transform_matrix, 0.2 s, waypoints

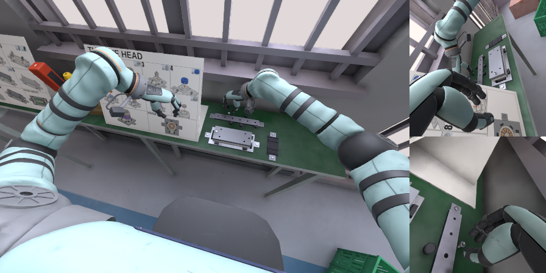R 567 31 818, 0 0 -100, 42 91 0, 16, tips 13 25 104, 20 54 105, 6 54 105. L 402 215 943, 0 -1 -100, -50 86 -1, 23, tips 13 -22 104, 20 -57 105, 6 -57 105. Base. Head 14 52. Camera 144 19 1323, 47 15 -87, 24 -97 -4
right matrix: -0.906 0.423 -0.003 0.567 0.423 0.906 0.003 0.031 0.004 0.001 -1.000 0.818; gripper: 0.016; thumb: 0.013 0.025 0.104; index: 0.020 0.054 0.105; middle: 0.006 0.054 0.105
left matrix: -0.864 -0.503 0.002 0.402 -0.503 0.864 -0.008 0.215 0.003 -0.008 -1.000 0.943; gripper: 0.023; thumb: 0.013 -0.022 0.104; index: 0.020 -0.057 0.105; middle: 0.006 -0.057 0.105
base: 0.000 0.000 0.000
head: 0.245 0.908

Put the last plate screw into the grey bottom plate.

right matrix: -0.906 0.423 -0.003 0.565 0.423 0.906 0.003 0.032 0.004 0.001 -1.000 0.813; thumb: 0.013 0.024 0.104
left matrix: -0.864 -0.503 0.001 0.402 -0.503 0.864 -0.008 0.215 0.003 -0.008 -1.000 0.943
